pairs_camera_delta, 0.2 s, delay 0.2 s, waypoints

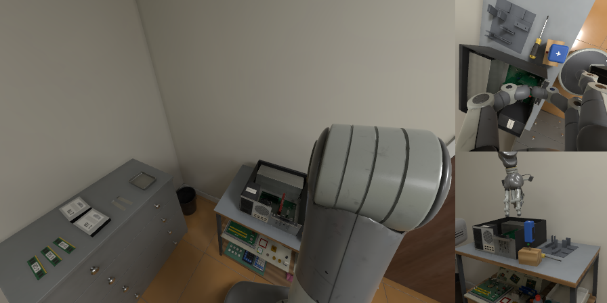R 411 227 703, 12 68 73, -18 73 -66, 1, tips 0 -14 158, 30 95 176, 0 10 160, -30 101 174. Base. Camera 1701, 0 -80 -61

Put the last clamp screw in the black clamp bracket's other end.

position x=-60 y=+60 z=+20 rotation rx=-6.5 ry=+6.3 rz=+12.9 grip=-1 thumb thumb_x=+0 thumb_y=+5 thumb_z=-3 index index_x=+0 index_y=+0 index_z=+0 middle middle_x=+0 middle_y=-7 middle_z=-3 ring ring_x=+0 ring_y=+0 ring_z=+0 | base forward=+0 left=+0 turn_left=+0.0
